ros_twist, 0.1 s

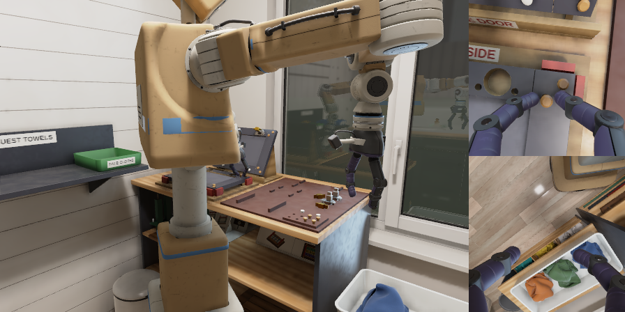R 323 -330 1091, 0 0 -100, 17 99 0, 61, tips 0 -39 146, 0 38 147. L 368 551 928, 29 22 -93, 63 -77 1, 17, tips 0 17 146, 0 -17 146. Base. Camera -159 -851 1310, 33 93 -19, 94 -33 0

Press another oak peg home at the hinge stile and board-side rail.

right_twist: {linear: {x: 0.000, y: 0.000, z: 0.000}, angular: {x: 0.00, y: 0.00, z: 0.00}}
right_gripper: {position: 0.061}
right_thumb: {thumb_x: 0.000, thumb_y: 0.000, thumb_z: 0.000}
right_index: {index_x: 0.000, index_y: 0.000, index_z: 0.000}
left_twist: {linear: {x: 0.000, y: -0.001, z: 0.011}, angular: {x: 0.00, y: 0.00, z: 0.00}}
left_gripper: {position: 0.018}
left_thumb: {thumb_x: 0.000, thumb_y: 0.000, thumb_z: 0.000}
left_index: {index_x: 0.000, index_y: 0.000, index_z: 0.000}
cmd_vel: {linear: {x: 0.000, y: 0.000}, angular: {z: 0.00}}
